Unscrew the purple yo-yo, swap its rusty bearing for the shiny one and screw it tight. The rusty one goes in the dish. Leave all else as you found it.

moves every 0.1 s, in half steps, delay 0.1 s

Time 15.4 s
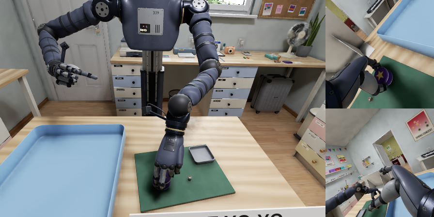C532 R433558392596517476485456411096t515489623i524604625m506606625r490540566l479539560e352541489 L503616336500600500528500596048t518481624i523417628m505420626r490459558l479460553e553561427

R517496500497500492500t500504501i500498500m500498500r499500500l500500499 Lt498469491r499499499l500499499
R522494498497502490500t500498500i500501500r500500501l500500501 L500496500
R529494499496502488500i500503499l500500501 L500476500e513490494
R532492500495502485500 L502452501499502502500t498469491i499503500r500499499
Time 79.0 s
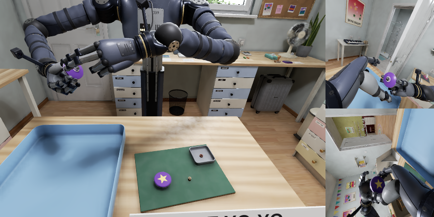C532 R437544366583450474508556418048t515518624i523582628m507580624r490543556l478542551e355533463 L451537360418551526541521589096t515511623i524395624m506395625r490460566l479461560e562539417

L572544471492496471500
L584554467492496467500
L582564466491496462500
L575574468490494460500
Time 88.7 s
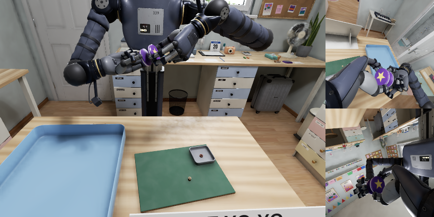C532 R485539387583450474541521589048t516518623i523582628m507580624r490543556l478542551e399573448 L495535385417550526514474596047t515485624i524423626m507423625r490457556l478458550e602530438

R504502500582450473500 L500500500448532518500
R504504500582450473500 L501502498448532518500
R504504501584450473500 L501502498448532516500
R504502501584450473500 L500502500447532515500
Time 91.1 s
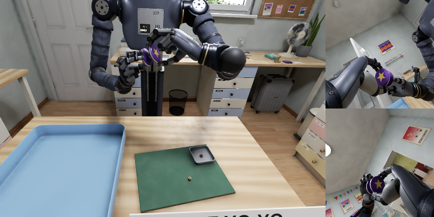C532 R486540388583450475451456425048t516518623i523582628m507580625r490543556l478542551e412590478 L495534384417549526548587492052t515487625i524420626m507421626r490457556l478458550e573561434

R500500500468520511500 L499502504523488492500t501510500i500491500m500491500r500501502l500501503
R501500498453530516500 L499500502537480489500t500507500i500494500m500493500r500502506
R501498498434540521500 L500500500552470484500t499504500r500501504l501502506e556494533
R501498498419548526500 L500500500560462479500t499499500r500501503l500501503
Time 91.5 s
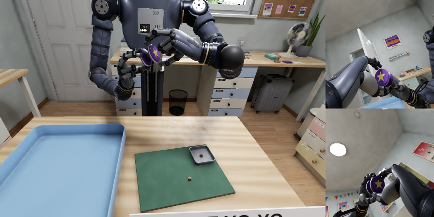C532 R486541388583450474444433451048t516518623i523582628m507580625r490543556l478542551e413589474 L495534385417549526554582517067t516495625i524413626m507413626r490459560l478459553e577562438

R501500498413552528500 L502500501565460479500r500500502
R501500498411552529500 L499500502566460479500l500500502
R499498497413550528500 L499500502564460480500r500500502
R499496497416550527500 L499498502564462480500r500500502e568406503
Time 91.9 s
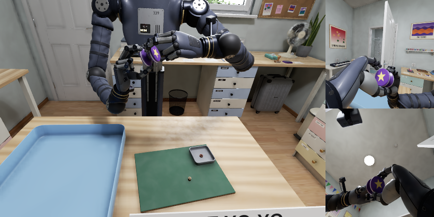C532 R486541388583450474460415534048t516518623i523582628m507580625r490543556l478542551e416583456 L495535385417550526551546573066t515494625i524413626m507412626r490459563l478460557e597550445

R498496499419548526500 L499498502561464481500m500501500r500500502l501500502e561378492
R498496499421546526500 L500498500559464483500r500500502e546374488
R496498499421546526500 L503498499559462481500
R496496499419548526500 L500500500562462480500r500501501
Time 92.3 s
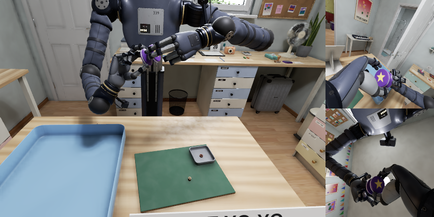C532 R486540387583451474493444582048t516518623i523582628m507580625r490543556l478542551e414578448 L495534385417549526534507594066t515494625i524413626m507413626r490459565l479460559e606530443

R497496501416550527500 L500500500565462479500r500501501
R499496502413550528500 L500498500566460479500
R499498502413552528500 L498498499566460479500e471454460
R497498501413552528500 L497500501567460477500
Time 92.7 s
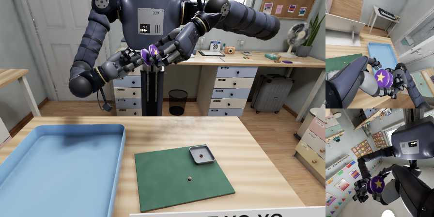C532 R486540387583450474534508594048t516518623i523582628m507580625r490543556l478542551e405574446 L495534385417549526503457590066t515494625i524413626m507413626r490460566l479460559e604518438

R497498503413552528500 L499500502567460477500
R499498504413552528500 L500498500567460479500
R500498504413552528500e463502543 L500500500567462479500
R501498503413552528500 L497500501567462479500
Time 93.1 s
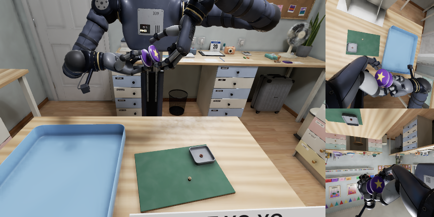C532 R485540388583450474556568547048t516518623i523583628m507580625r490543556l478542551e394573451 L495534385417549525469421553066t515494625i524413626m507413626r490460566l479460559e596510429

R501502503413552528500 L497500501566462479500
R501502503413552528500 L500500500566462479500e450470469
R501500503414552526500 L500500500565462479500
R502500505417552525500e534544565 L500498500565462479500
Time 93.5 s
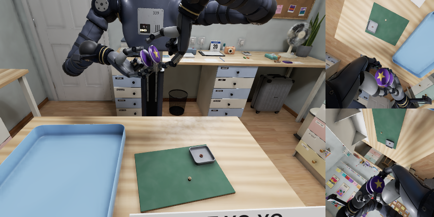C532 R485540388583451475542586471048t516518623i523583628m507580625r490543556l478542551e388575461 L495534385417549526448415497066t515494625i524413626m507413626r490460566l479460559e585503421

R502500505424548523500 L500500500559466481500
R502500501436540520500 L500500500547472484500
R504502501456528513500 L499502502532480489500
R502504501481514505500 L500502500515490495500
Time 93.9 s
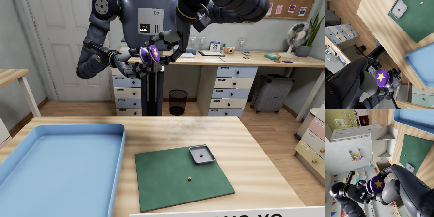C532 R486539389584451475511560421048t516518623i523583628m507580625r490543556l478542551e397584475 L495534385417550526444433451066t515494625i524413626m507413626r490460566l479460559e576502417

L500500500504498500500
hold
hold
Lt500497500i500504500m500505500
hold
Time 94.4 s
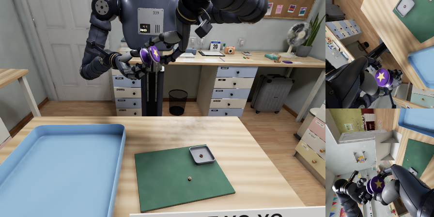C532 R486540389583451474507556417048t516518623i523583628m507580625r490543556l478542551e400586478 L495534385417550526445436447066t515494625i524413626m507413626r490460566l479460559e575502416

Lt500497500i500504500m500505500
Lt500497500i500504500m500506500
Lt500497500i500505500m500506500
Lt500497500i500505500m500506500
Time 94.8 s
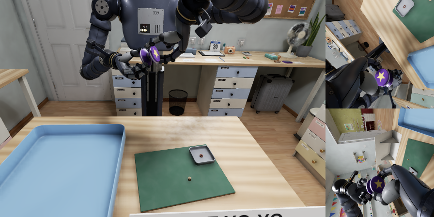C532 R486540389583451474508556418048t516518623i523583628m507580625r490543556l478542551e400586478 L495534385417550526445435447056t515490625i524418626m507420626r490460566l479460559e575502416

Lt500497500i500505500m500500499
Lt500496500i500505500
Lt500500499i500501500m500502499
Lt500488499i499507499m499509499r500500499
Lt501474495i498514497m499516496r500500497l500500498
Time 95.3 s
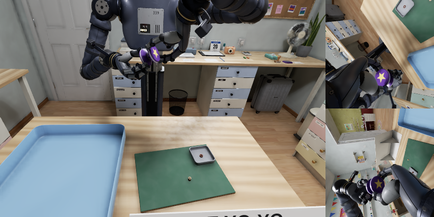C532 R486540389583451474508556418048t516518623i523583628m507580625r490543556l478542551e400586478 L495534385417550526445435447051t515488625i524422626m507421625r490460566l479460559e575502416

Lt503463490i498520495m499519494
R502500501510494497500 L500500500492504503500i498519496r500500497l501500497
R500498500530482490500 L500500500477514508500t503462490i498521496m500520494r500500497
R500498500550470483500 L500500500461522512500t503463490i498521495r500500497l501499498e525490512
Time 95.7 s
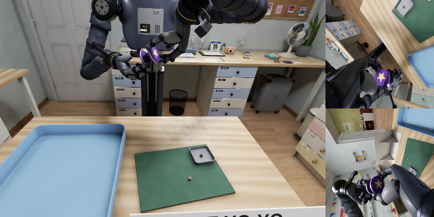C532 R486540389583451474509559420048t516518623i523583628m507580625r490543556l478542551e400586477 L495534385417549526445434450047t515486624i524423625m506424625r490460563l479460557e575502416

R498498499567458477500 L498498499448530516500r500500497l500500498
R498498499579452476500e443446432 L499498502441536519500r500500497l500500498
R499500497583450475500 L499500502438538520500
R501500498583448475500 L500498500436536520500r500499498l500499498
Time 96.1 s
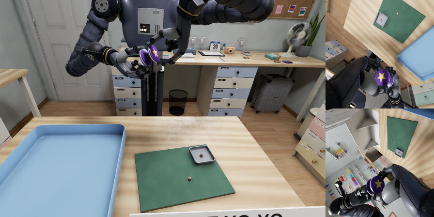C532 R485540388583450474539584463048t516518623i523583628m507580625r490543556l478542551e388576465 L495534385417549526447416490047t516486624i524424625m506424625r490460560l479460554e582502420

R503498499583448475500 L500498500436536520500
R503498499584448473500e533496455 L500498500438538520500
R503500499584448473500 L499498502438538520500r499499499l500499499
R503502499581450474500 L500498500438536520500e544528535
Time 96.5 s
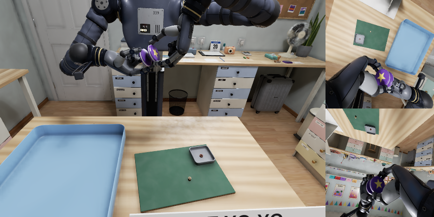C532 R485539388583450473556574536048t516518623i523582628m507580625r490543556l478542551e390572454 L495534385417549526465418545047t515486624i524424625m506424625r491459558l479459552e593506427

R503502499581450474500 L500498500438536520500
R503504499584448473500 L500500500438536520500r500499499l500500499
R504504500584450473500 L500500500438536520500
R504504500582450473500 L500500500438536520500e527532535
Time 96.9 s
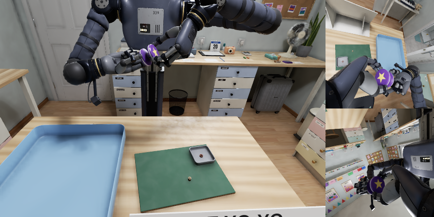C532 R485539387583451474537514592048t516518623i523582628m507580625r490543556l478542551e401572446 L495534385417550526499452588047t515486624i524424625m506424625r490458557l478458551e603516437

R504502500582450473500 L500500500438538520500
R504502500581450474500 L500500500438536520500
R504504500581452474500 L500500500438536520500e502568522
R504504501581454474500 L499500502441536519500e483600517
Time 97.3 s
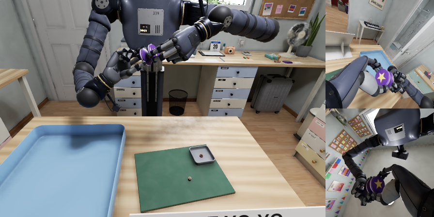C532 R485540387583451475503459591048t516518623i523583628m507580625r490543556l478542551e409575445 L495534385417550526526493596047t515486624i524424625m506425625r490458556l478458551e606522442

R504504501581454474500 L499502502441536519500e464622516
R504504501579454474500 L499502502441536519500
R501502503581452474500 L497502501438536520500
R501500503581452474500 L497502501436538520500
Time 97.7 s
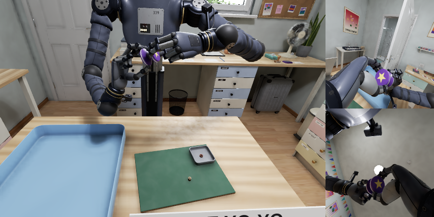C532 R486540387583450474465418544048t516518623i523583628m507580625r490543556l478542551e415581453 L495534385417550526549539578047t516486624i524424625m506425625r490458556l478458551e600545445

R500500504582452473500 L497502501436538520500
R499500504584452473500 L497502501438538520500
R499498504584452473500 L497502501436538520500
R499498504577454475500 L499502502439536519500
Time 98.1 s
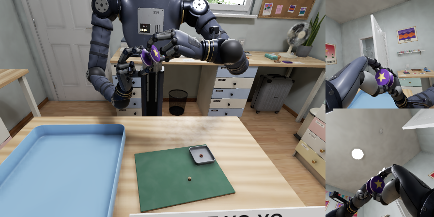C532 R486541388583451474445421472048t516518623i523582628m507580625r490543556l478542551e413587467 L495534385417550526556575534047t516486624i524424625m506424625r490458556l478458551e585559441

R499498502565462479500 L499502502450530517500
R499498502549474485500 L500500500463522511500
R499498502525486493500 L499500502481512505500
hold
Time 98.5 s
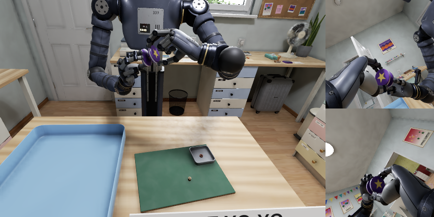C532 R486541388583451474451457424048t516518623i523582628m507580625r490543556l478542551e410589478 L495534385417549526549587490047t516486624i524424625m506425625r490458556l478458551e573560434

Lt501462489r500499499
hold
Lt501475495i499513498m500513496r500499500
R500498500497502501500 L500500500t501494500i500503500m500503500r500501500
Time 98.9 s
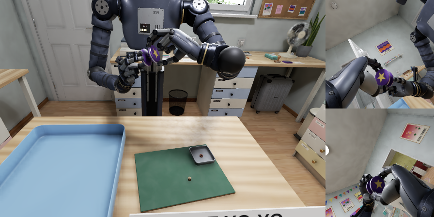C532 R486541389583451475452460422048t516518623i523582628m507580625r490543556l478542551e410589478 L495534385417549526548587488047t515486624i524424625m506424625r490457556l478458551e573560434

R500498500496504500500 L500500500503498499500t501501500i500499500m500499500
R500498500496504500500 L500502500505498498500t501502500i500498500m500498500
R500500500495504502500 L500502500505498498500t501503500i500497500m500497500
R500500500490506503500 L500500500507496499500t501505500i499495500m500496500r500500501l500500501
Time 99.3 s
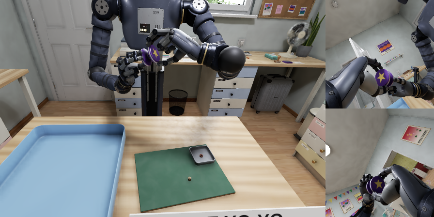C532 R486541388583450474451457424048t516518623i523582628m507580625r490543556l478542551e410589478 L495534385417549526549587490051t515488624i525422626m506422626r490458556l478458551e573560434

R500500500481510505500 L499500502512492496500t500507500i499490500m500490500r500501504l500501504
R501500498466520510500 L500500500525484491500t500504500i499493500m500492500r500501507l501503504e531500519
R501500498448532516500 L500498500539476488500m500496500r500501506l501502505
R501498498431542522500 L502500501552468482500r500501504l500500503
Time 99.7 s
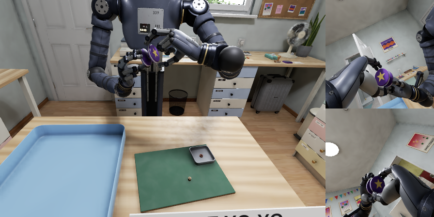C532 R486541388583450474447444437048t516518623i523583628m507580625r490543556l478542551e411588474 L495534385417550526552585503066t515494625i524413626m506413626r490459560l478460554e577560436

R501498498418548527500 L502500501562462480500t500499500r500500502l500500503
R501500498413552528500 L500498500566460481500r500500502e576460531
R499500497412552527500 L500500500566460481500r500500502
R499498497413550528500 L500500500564460480500r500500502l501500502
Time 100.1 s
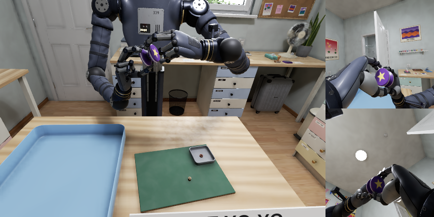C532 R486541388583451474449414500048t516518623i523583628m507580625r490543556l478542551e415585462 L495535385417550526556564553066t515494625i523413626m506413626r490460564l478461558e591556443

R497496497416550527500 L499498502562462480500e562404501
R496496499419548526500 L499496502561464481500e553382491
R496498499421546524500 L500498500559464481500e538382487
R498496499421546524500 L500500500559462481500
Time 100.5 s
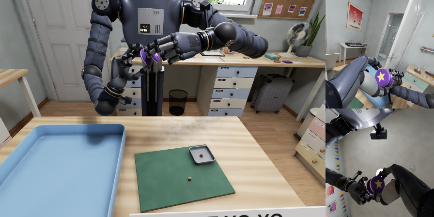C532 R486540388583450474480430568048t516518623i523583628m507580625r490543556l478542551e414579449 L495534385417549527541522588066t515494625i523413626m506413626r490460566l479461560e604535444

R498496499421548526500 L500500500562462480500
R497496501415550529500 L500500500566462479500
R497498501413550528500 L500498500566460479500
R497498501413552528500 L500498500567460477500e469452459
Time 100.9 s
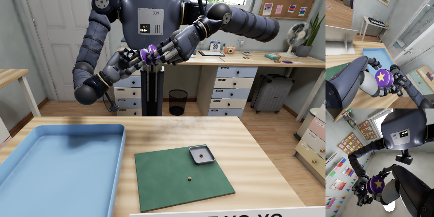C532 R485540387583450474521485597048t516518623i523583628m507580625r490543556l478542551e406574445 L495535385417549526514473595066t515494625i523413626m506413626r490460566l479461560e605519439

R499496502413552528500 L500498500567460477500
R499498504413552528500 L498498499567460479500
R499498504413552528500 L497498501567460479500
R501498503413552528500e461496545 L499500502567462477500
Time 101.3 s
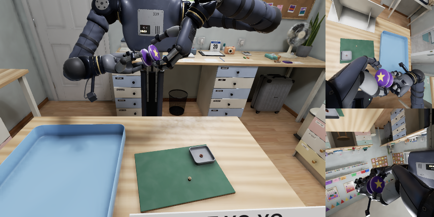C532 R485540388583450474552552568048t516518623i523583628m507580625r490543556l478542551e395573449 L495534385417549526480430568066t515494625i523413626m506413626r490460566l479461560e598510431

R501500503413552528500 L499500502566462479500
R501502503415552529500 L498500499565462479500
R503502503416552527500e485516548 L498502499563462478500
R502500505417550525500e513532555 L498500499562464480500
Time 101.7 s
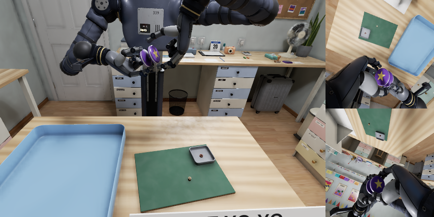C532 R485540388583451474550587497048t516518623i523583628m507580625r490543556l478542551e387573459 L495534385417550526453413516066t515494625i523413626m506413626r490460566l479461560e587504423

R502498505419548524500e554558569 L500500500561464481500
R503500503427544520500 L502500501556466484500
R502502501439540519500 L502500501546472486500
R502502501456528513500 L500500500532480489500
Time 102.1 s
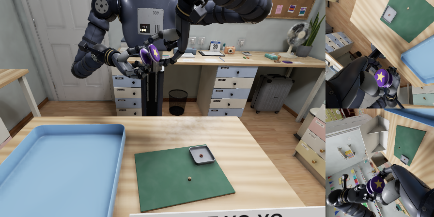C532 R485539389583451475522570432048t516518623i523583628m507580625r490543556l478542551e394582472 L495534385417550526444426463066t515494625i523413626m506413626r490460566l479461560e578502417

R502504501481514505500 L497500501515492495500
hold
L500500500500500500500
hold
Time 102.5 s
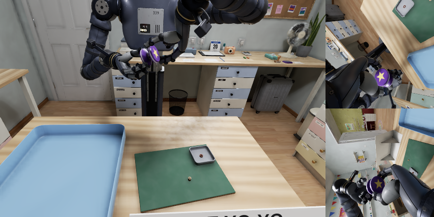C532 R486540389583451475507555417048t516518623i523583628m507580625r490543556l478542551e401586478 L495534385417550526445435447066t515494625i523413626m506413626r490460566l479461560e575503416

Lt500496500i500504500m500505500
hold
Lt500496500i500504500m500505500
Lt500496500i500504500m500506500
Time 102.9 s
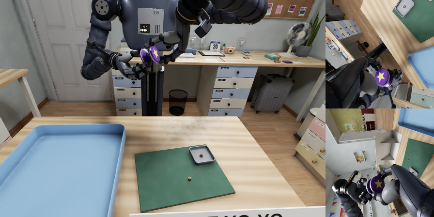C532 R486540389583451474508556417048t516518623i523583628m507580625r490543556l478542551e401586478 L495534385417550526445435447060t515491625i523416626m506417626r490460566l479461560e575503416

Lt500496500i500504500m500506500
R500498500 Lt500496500i500504500m500506499
Rt500532490m499473490 Lt500496500i500505500m500500499
Lt500501500i500505500
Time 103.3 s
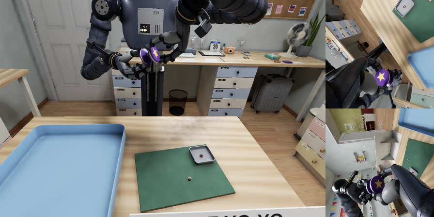C532 R486540389583451474508556417048t516518623i523583628m507580625r490543556l478542551e401586478 L495534385417550526445435447051t515488625i523420626m506422626r490460566l479461560e575503416

Lt500499500i500501500m500502500
Lt501487498i500506499m500508498r500500499l500500499
Lt502472495i499512498m500514497r500500497l500500497
Lt503462489i499518496m499519494
